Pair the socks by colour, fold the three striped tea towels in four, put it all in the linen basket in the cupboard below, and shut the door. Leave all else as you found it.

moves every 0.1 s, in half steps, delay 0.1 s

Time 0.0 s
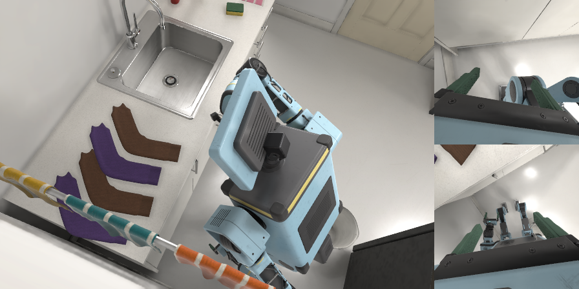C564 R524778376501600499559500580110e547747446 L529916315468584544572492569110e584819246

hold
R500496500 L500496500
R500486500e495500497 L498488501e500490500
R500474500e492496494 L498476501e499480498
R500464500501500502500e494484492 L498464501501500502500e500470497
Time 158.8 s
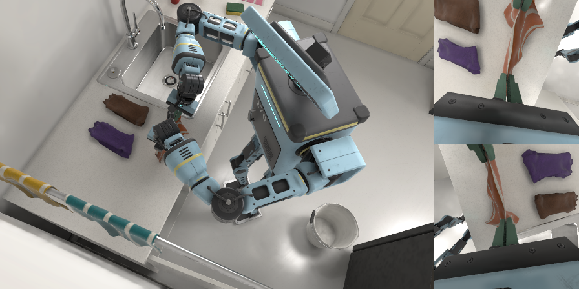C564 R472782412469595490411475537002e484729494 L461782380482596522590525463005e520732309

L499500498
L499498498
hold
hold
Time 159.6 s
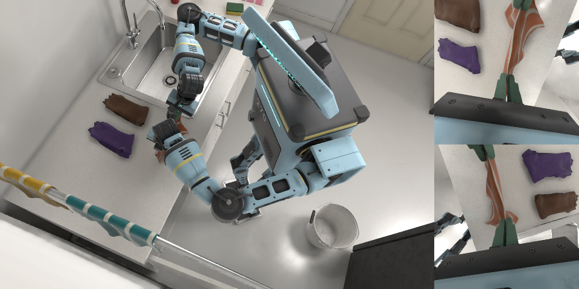C564 R472782412470595490411475537002e484729494 L461781380482596522590525463005e520731309

hold
hold
hold
B500502492
B501506477
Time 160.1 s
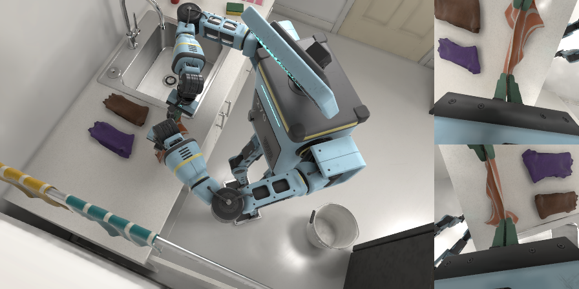C564 R472782412469595490411475538002e485729494 L460781381483596522589525463005e519732309

B501510460
B501514446
B501516437
B501516434
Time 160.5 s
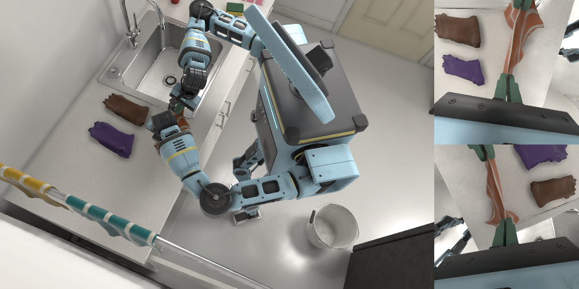C564 R477782423468595495418475551002e501729502 L460781394486596525583525449005e507732314

B501516438
B501514446
B501510458
B501506474
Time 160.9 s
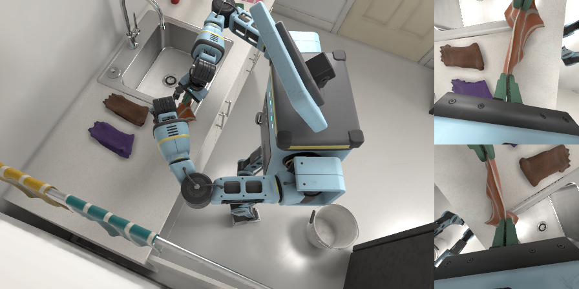C564 R483782433468595500427475564002e520729508 L462781407490596526573525437005e495731321

hold
hold
hold
hold
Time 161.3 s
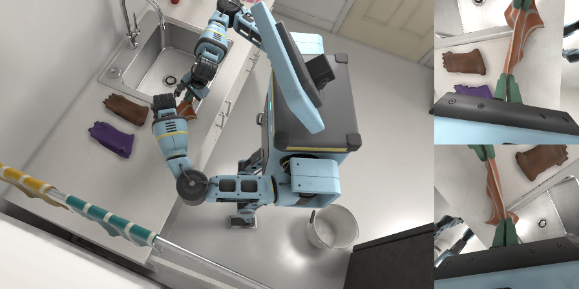C564 R484782435468595501428475565002e522729508 L462781409491596527572525435005e494732322

hold
hold
hold
R505494488500496500500 L510494484500496500500
R511492473500492500500 L520492465500494500500
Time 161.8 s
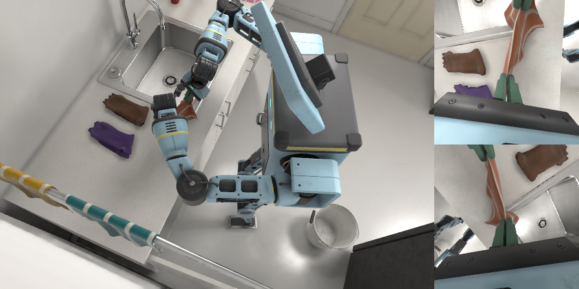C564 R484782434468595501428475565002e522728508 L462781409491596527572525436005e494731320

R517496458499490498500 L530494449499490498500
R520500449499488498500 L540500438497488497500
R525500448497486497500 L543502436497486497500
R529500450497486497500 L544500440497486497500
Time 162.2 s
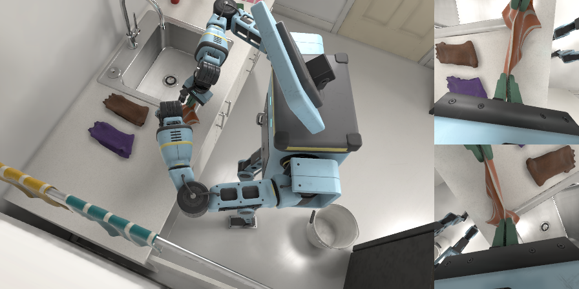C564 R487781425469595497422476559002e517729502 L470780397489596525578524442005e496731307

R531500453497486497500 L545500445499486496500
R533500455499486498500 L545500447499486496500
R535500458500486497500 L546502452497486497500e517492452
R538500461499484496500 L548502455497488497500e516490456
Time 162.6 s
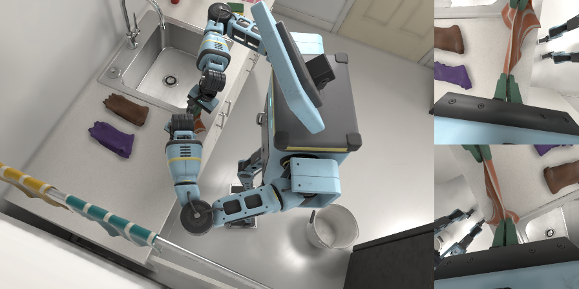C564 R494781415471595493416478550002e512729495 L479780385489597523584521451005e499731295

R542500466497484497500 L549500459497486497500
R544502469497486497500e485498476 L550502464499486496500
R545500473497488497500 L551500468499488496500
R549506475498490494500 L557504471498490494500
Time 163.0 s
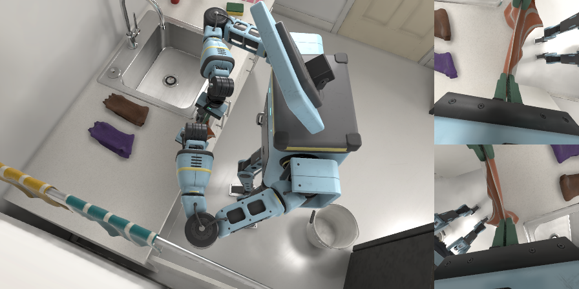C564 R503781407474596488411481541002e509729489 L490780376489597521589519459005e503730287

R559518474498494491500 L562516472495494491500
R564530473497498490500 L564530473494498489500
R550540479495498488500 L549540481495500488500
R531548487497500490500 L530548489497500490500
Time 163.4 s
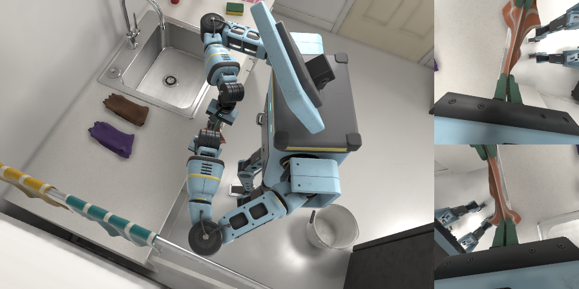C564 R516786401481597485408488538002e506735484 L504785370494598517592512462005e505734284

R515558496495500491500 L513558494495500491500
R503562497496500493500 L503562497496500493500
R498554501498500494500 L500552500498500494500
R497540503 L496540501
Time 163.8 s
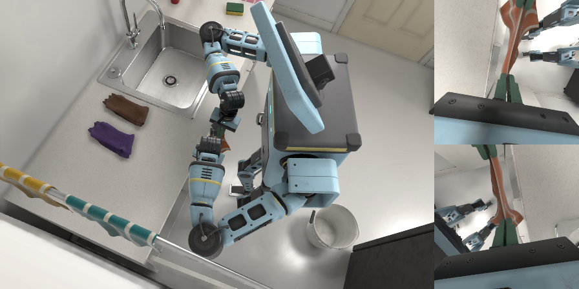C564 R519798400487598483408495538002e508744485 L506798369501599515592505462005e506741284

R488524505499500498500 L488526505499500498500
R478516508499500498500 L479516509
R466514515 L469514513500500497500e493498516
R458516519500500497500 L460516517500500497500
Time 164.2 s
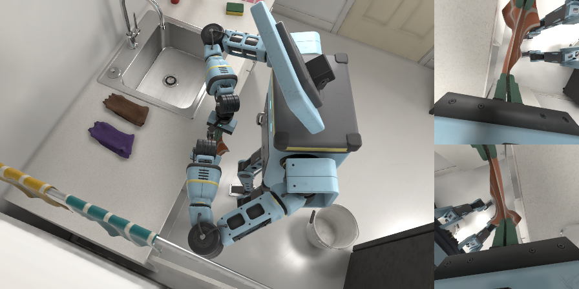C564 R516803401489598482407496538002e510745488 L503803371502599514592503462005e505742286

R454516517499500496500 L456514518499500498500
R454514517e509492521 L456514518497500497500
R456510518499500498500 L453512518
R456508518 L456510518
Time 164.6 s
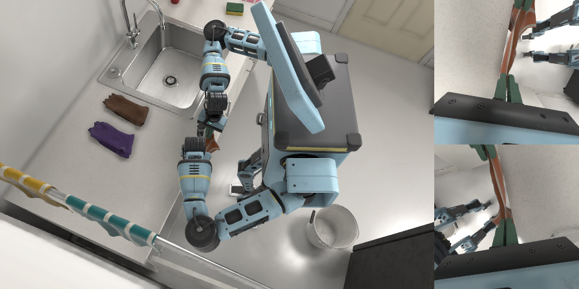C564 R506807406491598481407499538002e513744493 L493806375504599513592501462005e502743292

R453508518 L456508518
R451506519 L453506518
R453506518 L451506519500500500500
R453506518 L453506521
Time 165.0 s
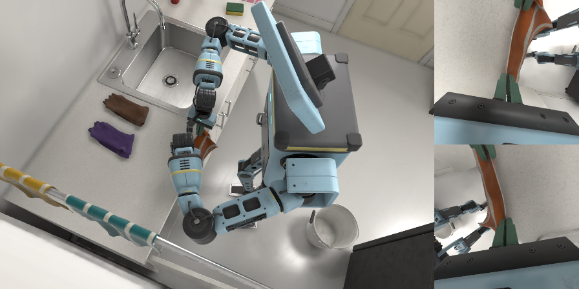C564 R496809410492598481407499538002e514744495 L483808379505599513592501462005e500744298

R453504518 L454504520
R454502520 L456504518
R463502515 L463502515
R475500510 L474500509
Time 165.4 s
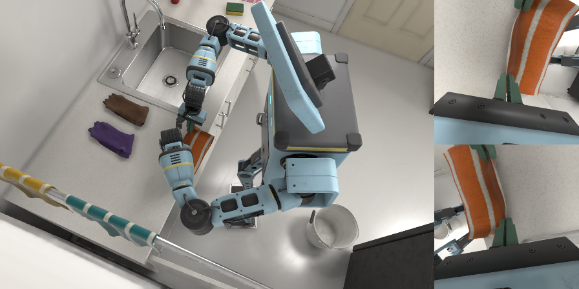C564 R486810414492598481407499538002e515743496 L473809383505599513592500462005e498745305

R488498505 L488500505
hold
hold
hold
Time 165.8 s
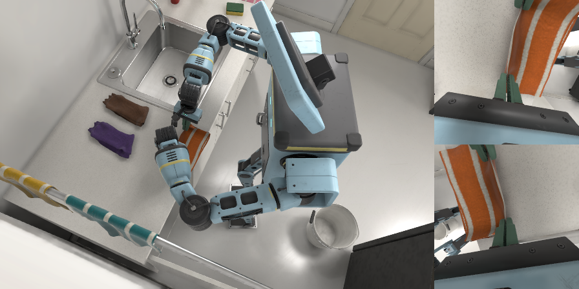C564 R484809415491598481407499538002e515743496 L471809384504599513592501462005e498745306

hold
R500502500
R502502499
L500502500
hold
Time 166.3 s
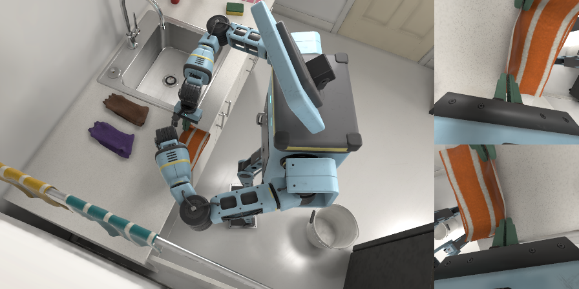C564 R484810415491598481407499538002e515743496 L471809384504599513592501462005e498745306

hold
hold
R485500507 L487500506
R467500514e498492501 L469500513
R451502519e497490500 L451502519
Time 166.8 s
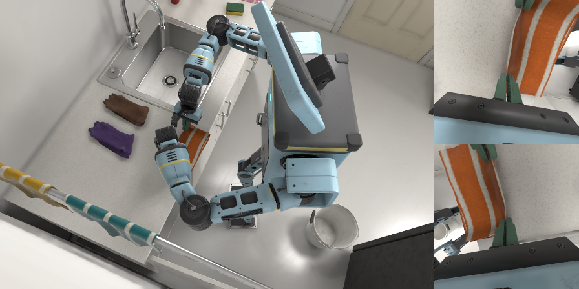C564 R482810416492598481407499538002e515743496 L469809385505599513592501462005e497745309

R441504526 L439502524
R436502527 L436502527
R435502525 L436502527e493494563
R435504525500500503500 L436504527e495494566
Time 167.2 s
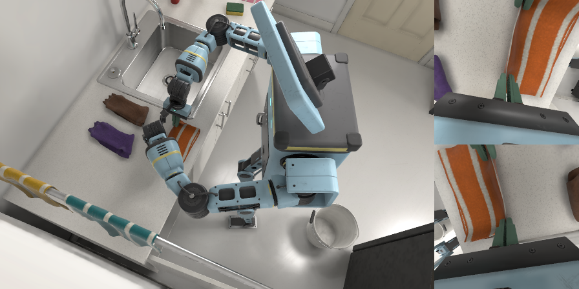C564 R469810421492598481407500538002e513742495 L456810390505599513592500462005e496745321

R436504527501500504500 L435504525501500504500e499498571
R439504527501500504500 L436506527e506500576
R439502524501502504500 L438504525502498506500e510496588
R451506519503502503500 L450506521e515498584
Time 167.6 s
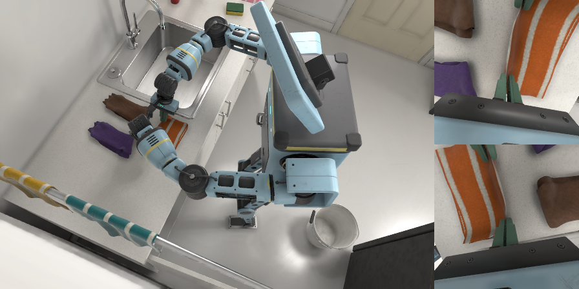C564 R455811427490598481407498538002e511743492 L442811396504599514592502462005e497744339

R465500514501500504500 L463500515501500504500e518496578
R482504510 L482504507e515498553
R493500504 Le505498519
L499502498
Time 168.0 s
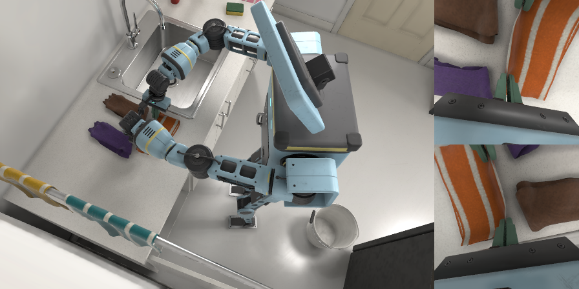C564 R449812429488598482408496538002e511742490 L436811398501599514592504462005e500743350

hold
hold
hold
hold
R498498501500500500510 L498498501500500500510
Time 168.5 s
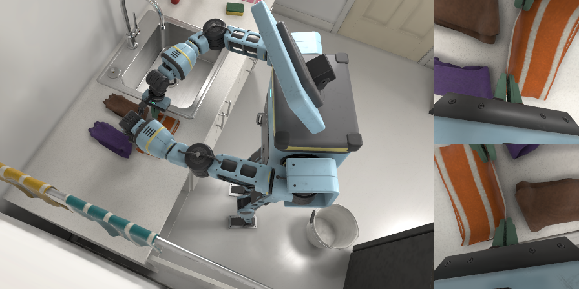C564 R449812429488598482408496538002e511743490 L436812398501599514592504462005e500744350

R496496501500500500522 L496496501500500500519e504496517
R494496502 L494496502e507494528
R496494501 L495494504e506494526
R498482501501500502500 L497482503501500502500e490494482
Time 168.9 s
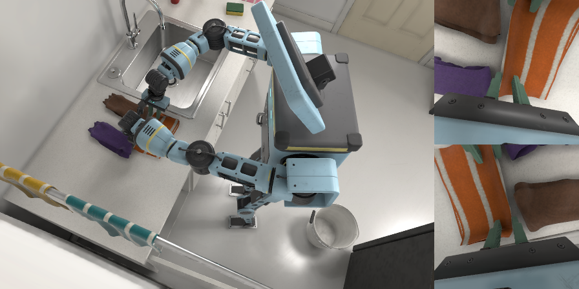C564 R448811430488598482408496538024e511742490 L435811398501599514592504462024e501743355

R500466500501500504500 L498466501501500504500
R502448499504500507500 L500448497504500507500
R506434498505500509500 L506434498505500509500
R512428495505500512500 L513430494505500512500
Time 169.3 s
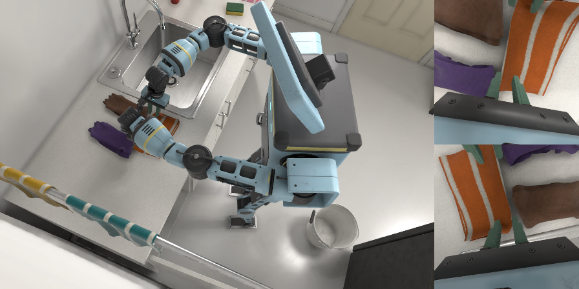C564 R448803430484597484408491538024e511737492 L435802399497599516592509462024e496739340

R522432492506500513500e508460519 L524432491506500513500
R537438485506500513500e508460519 L537438485507500512500e490468410
R550442479505500512500 L550442479506500513500
R550456482505500509500 L552456481503500510500
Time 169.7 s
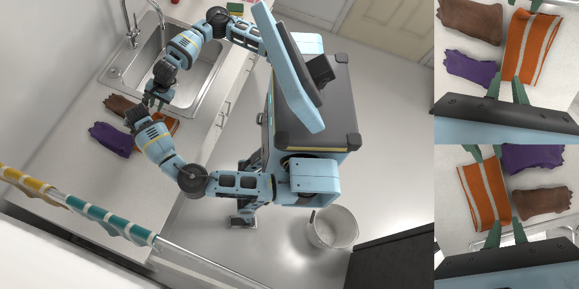C564 R454788427474596488409480537024e513729497 L441788396487597520591520463024e494732320

R540468485504500507500 L543468486504502507500
R524486491 L525484492
R507496496
R499500498500500500500
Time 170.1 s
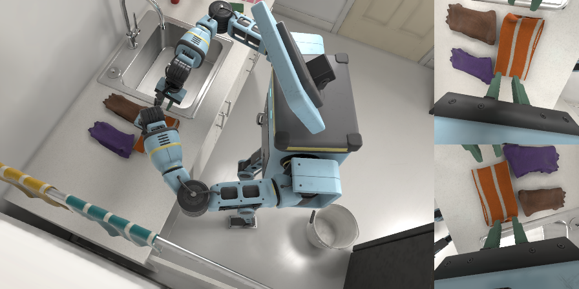C564 R461782424470595490410475537024e514727498 L448782393482596522589525463024e495730313

hold
R500500500
hold
hold
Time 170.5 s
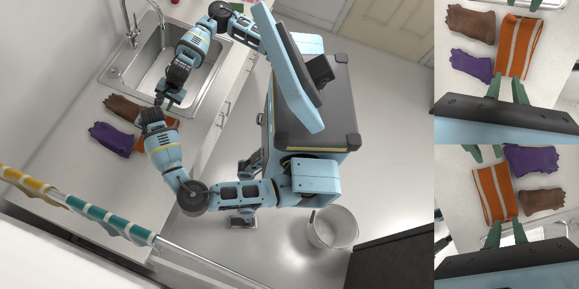C564 R461782424469595490411475537024e514727498 L448782393483596522589525463024e495730313

R498500501
hold
hold
R502478506500496500500 L505478503500496500500
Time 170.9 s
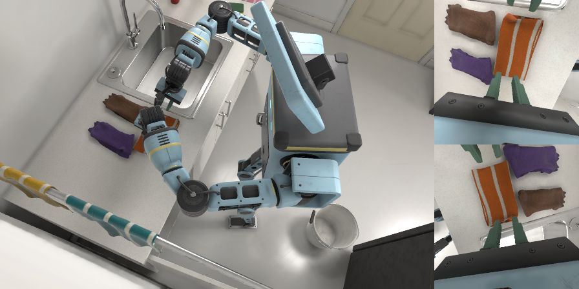C564 R461782424469595490410475537024e514727498 L448782393483596522589525463024e495730313

R503454513501492502503 L514452507503492500504
R504428520501490502500 L519426510503490500500
R508414525503488500500 L523414512503488500505e501450502
R508406525503486500500 L524406514501486502500
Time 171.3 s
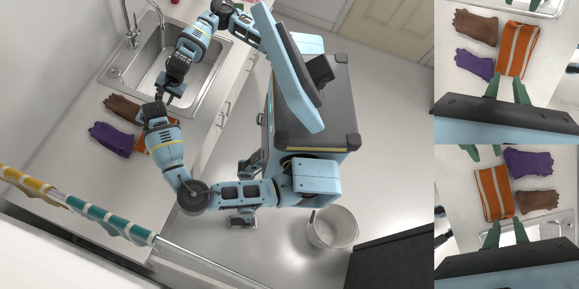C564 R461770428469595489409474532027e517721501 L451770395481596522592525469029e495722313

R508406525503484500505e517454514 L526406512501486502500
R506406526503486500500e519454513 L526406512503486500500
R506404526503486500500e518458509 L524404514503486500505
R506404526504486502500e516462507 L526404515503486500500
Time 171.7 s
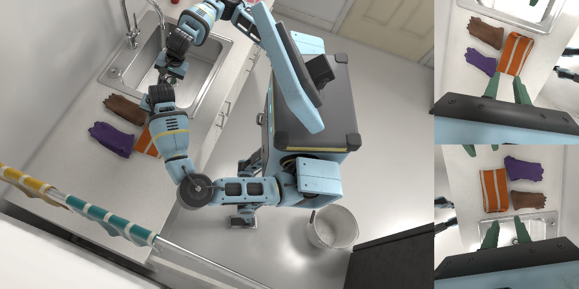C564 R463749433470595487406473521032e520711504 L457749398478595522594527479034e496711315

R507406528501486502504e514464504 L526406515503486500500
R507406528501486502500e513464503 L524406514503486500500
R506404526503486500500e513462497 L524404514504486502504
R508406525503486500500e509462492 L525406511504486502500
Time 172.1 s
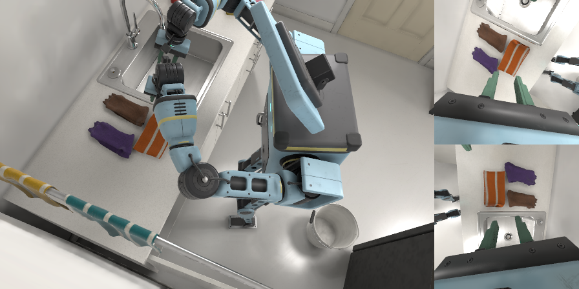C564 R464728439471595485404472510036e523703504 L462728401475594522596528490038e499699320

R506404523503486503504e510460490 L525404511503486500500
R506410526504486502500e507460486 L524410514503486500500
R506404526503486500500 L526404515503486503505
R508406525503486500500e512452480 L524406514501486502500
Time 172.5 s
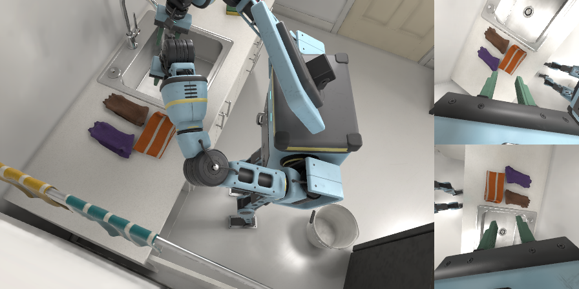C564 R465707445472595484404472499040e525694501 L468707404472594521596529501043e504687326

R508408525503486503505e519442479 L523406512503486500500
R508406525503486503500e526432476 L526404512504486502500
R506410526503488500500e529432469 L525410511503486500503
R504428520503490500500e521448469 L519428510503490500500
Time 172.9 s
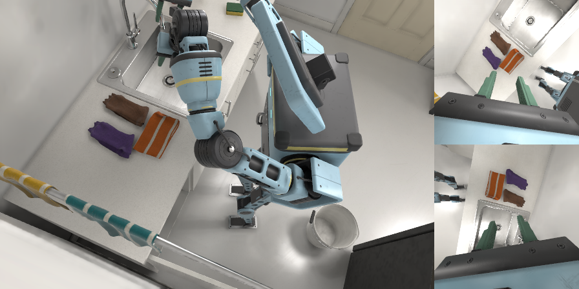C564 R467687450474595482405471488045e530680496 L473686406469593520595529512046e513676336

R503448513501492502500e514464476 L515448509501494502500
R501478507e507484489 L504478505
L498494501
hold
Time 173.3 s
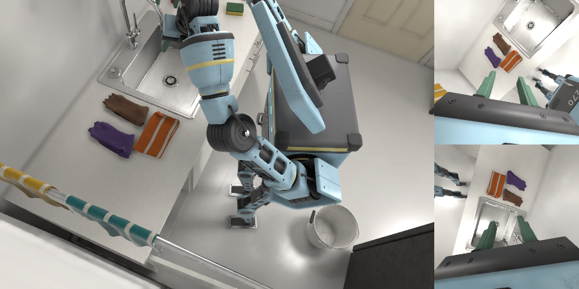C564 R468678453474595482406471483045e532676492 L476677408468593519594529516046e516672340

hold
hold
R500500500
L497502500
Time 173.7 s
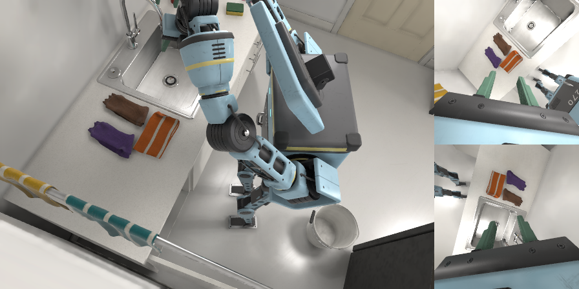C564 R468677453474595482406471483045e532676492 L476677408468593519594529516046e517672340

L493500501
L493500501
hold
hold
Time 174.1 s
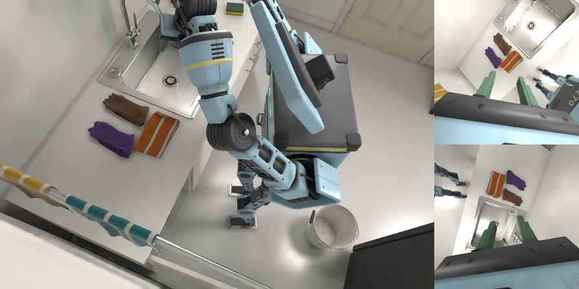C564 R467678453474595482406471483045e532676492 L475677408468593519594529516046e517672340

hold
B501500503
B503500511
B507501520
B510502530
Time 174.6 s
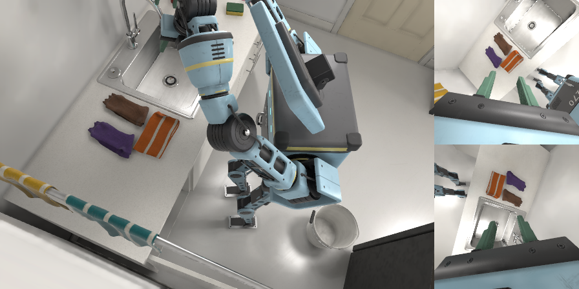C564 R466677451474595481406471481045e527676491 L474677406468593519594529518046e517672338

B513503539
B515503547
B517504554
B520504562
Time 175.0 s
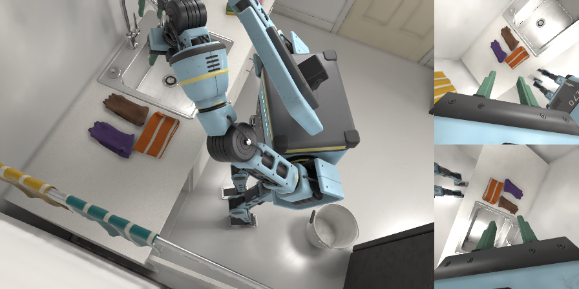C564 R452678435477595478409471470045e507676481 L466677391466593514591529530046e518672329

B522505567
L497502497500498500500 B523505572
L497502497 B524506576
B525506578
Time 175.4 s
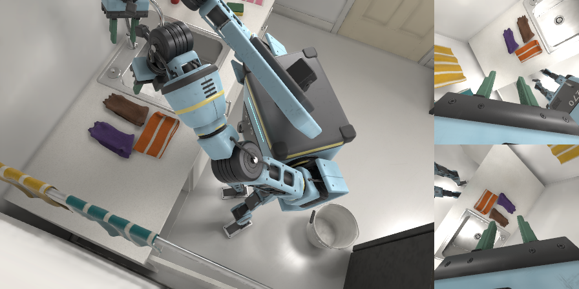C564 R435678405482595474417471451045e479676461 L458677365463593507582529549046e522672314

B526506580
B525506579
B525506579
B524506577
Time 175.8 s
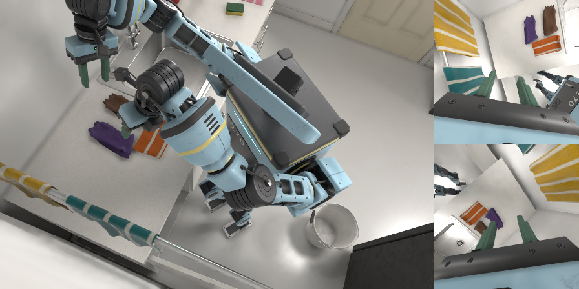C564 R424678366489595470432471433045e453676431 L456677333463593497568529567046e530672299

B524505573
B523505570
B520505564
B518504557
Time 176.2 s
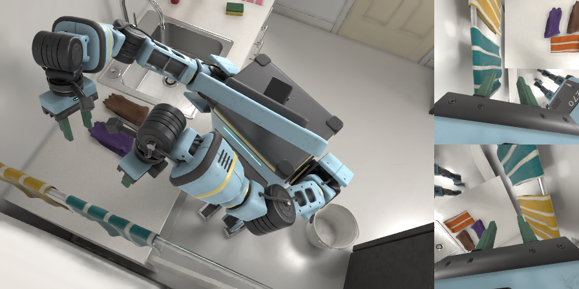C564 R423678330496595469448471419045e437676401 L461677304464593489551529581046e541672289

B516503551
R503498503498500501500 B514503543
B511502534
B508501525
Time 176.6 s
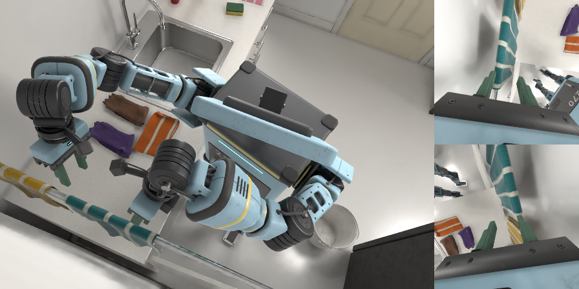C564 R427678306500595468461471413045e430676380 L468677287466593484539529587046e548672283

B505501515
B502500506
hold
hold
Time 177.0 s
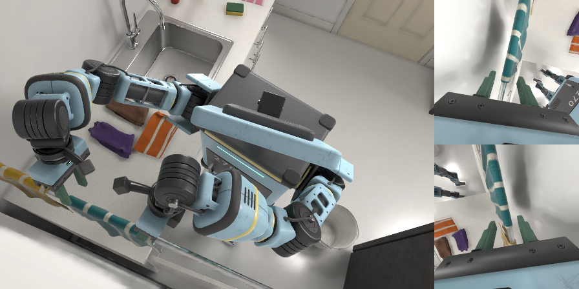C564 R428678300501595468464471411045e429676376 L470677282467593483535529589046e550672282

hold
hold
hold
hold
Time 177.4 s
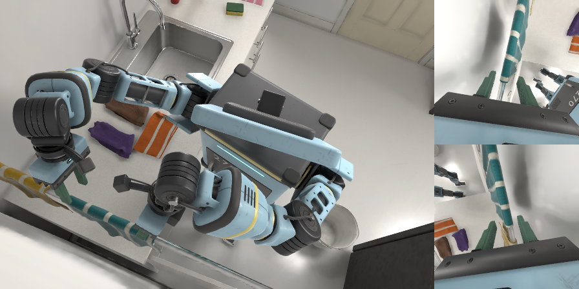C564 R428678300501595468464471411045e429676376 L470677282467593483536529589046e549672282

hold
R497504500 L496504501
R496512495 L490510500500500500497
R494522492 L486520499
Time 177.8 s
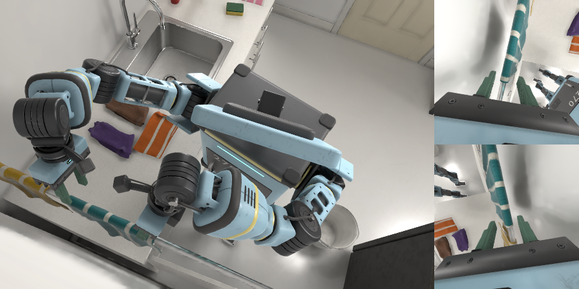C564 R428678300501595468464470411045e428676376 L469678283467593483536529589046e549673282

R492528491 L485528497500502500500
R494530489499500498500 L488530495
R494530489 L494532492
R495532491 L497532490
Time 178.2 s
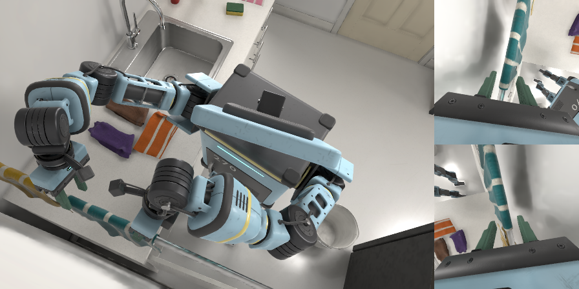C564 R426684298502595468464470412045e425680377 L467684282467593483536529589043e548676279

R497530490 L497532490
R496526493 L496524493
R499518496 L499518496
R499508498 L499508498
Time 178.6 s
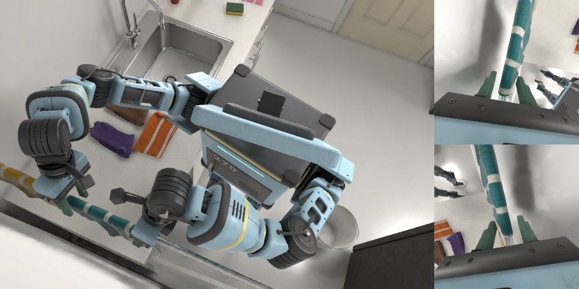C564 R425691296502595468464470412045e423683377 L466690280467593483536529589043e549679275

R500502500 L500502500
hold
hold
hold
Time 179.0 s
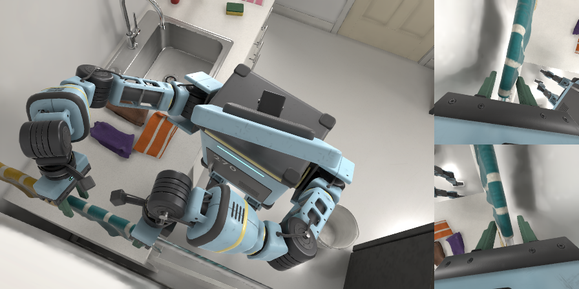C564 R425691296502595467464470412045e423683377 L466690280467593483536529588043e549679275

hold
R499498498 L501498502
L501496502
R500498497
hold
R500500500
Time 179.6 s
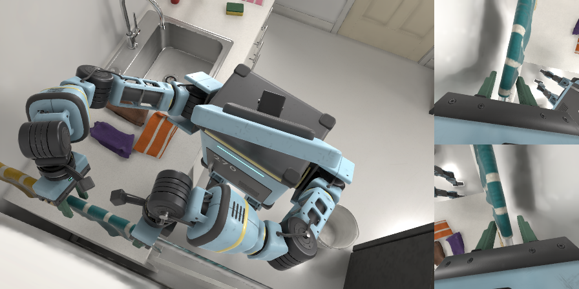C564 R425691296502595468464470412045e423683377 L466690280467593483536529589043e549679275

hold
R498500501500500500496 L500500503498500501496
hold
R500500500500500500496 L500500500500500500500
